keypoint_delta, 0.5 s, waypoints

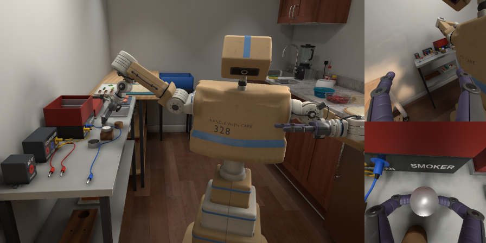R -422 496 1346, -53 85 -5, -10 -1 99, 43, tips 0 -30 131, 0 29 131. L 355 310 833, -98 7 17, 18 27 95, 126, tips 0 75 146, 0 -74 147. Base. Camera 525, 1 34 94, 100 -3 0

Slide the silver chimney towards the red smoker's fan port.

R500500500498500516502500484t500508500i500491500 L500500500 B500500500
